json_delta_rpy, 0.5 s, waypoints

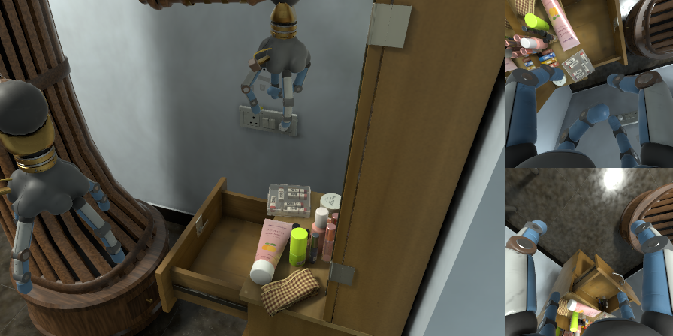R 468 -455 345, 0 1 -100, 0 100 1, 195, tips 0 -110 179, 109 0 179, 0 109 179, -109 0 179. L 736 41 435, 0 1 -100, -89 -45 0, 16, tips 0 60 179, 75 0 179, 0 24 128, -75 0 179. Camera 986 -852 911, -28 76 -59, 94 34 0

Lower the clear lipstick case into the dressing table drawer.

{"right": {"position": {"x": -12.6, "y": -36.4, "z": 0.1}, "rotation": {"roll": -0.4, "pitch": 0.0, "yaw": -0.1}}, "left": {"position": {"x": 34.7, "y": -24.8, "z": 1.9}, "rotation": {"roll": -0.3, "pitch": -0.3, "yaw": -12.8}, "grip": 0.07, "thumb": {"thumb_x": 0.0, "thumb_y": 0.5, "thumb_z": -0.3}, "index": {"index_x": -0.5, "index_y": 0.0, "index_z": 0.3}, "middle": {"middle_x": 0.0, "middle_y": 2.7, "middle_z": -13.4}, "ring": {"ring_x": 0.5, "ring_y": 0.0, "ring_z": 0.3}}}
